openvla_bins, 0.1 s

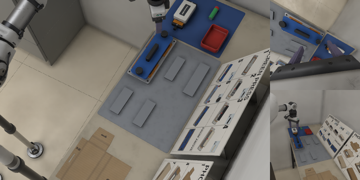R 80 -259 1359, 6 43 90, -16 -89 43, 80. Base. Camera 1278, -6 -43 -90

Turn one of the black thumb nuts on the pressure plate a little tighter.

125 127 125 128 127 128 186 128 128 128
